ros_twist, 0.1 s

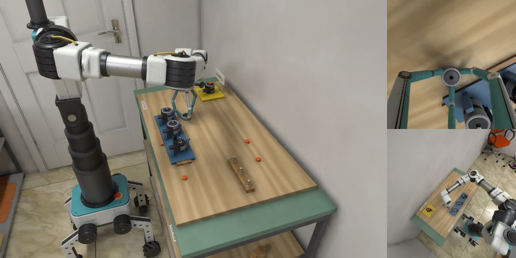R 495 -16 37, 0 0 -100, -87 -50 0, 44, tips 0 -29 198, 24 14 199, -24 15 199. Base. Camera 211 -1129 782, 22 78 -59, 96 -30 -3

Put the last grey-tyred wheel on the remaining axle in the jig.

twist: {linear: {x: 0.000, y: 0.000, z: 0.000}, angular: {x: 0.00, y: 0.00, z: 0.00}}
gripper: {position: 0.029}
thumb: {thumb_x: 0.000, thumb_y: 0.000, thumb_z: 0.000}
index: {index_x: 0.000, index_y: 0.000, index_z: 0.000}
middle: {middle_x: 0.000, middle_y: 0.000, middle_z: 0.000}
cmd_vel: {linear: {x: 0.000, y: 0.000}, angular: {z: 0.00}}
